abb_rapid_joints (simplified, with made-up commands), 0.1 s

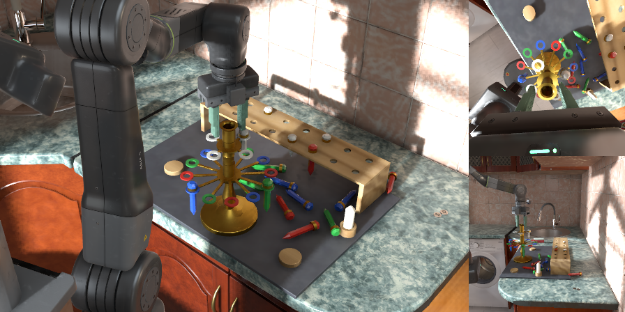R joints -5 15 91 0 74 -43, 462 -29 255, 0 0 -100, 74 -67 0, 48. Torso joints 496. Base. Camera -538 -454 996, 74 30 -60, 38 -92 0
MoveAbsJ [-5.1,15.1,90.5,0.2,74.2,-42.8], v10, fine, tool0;
g_MoveTo 47.7;
Set_torso [495.8];
Set_base [0.0,0.0,0.0];

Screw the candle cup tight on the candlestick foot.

MoveAbsJ [-5.3,15.1,90.5,-0.2,74.1,-68.5], v20, fine, tool0;
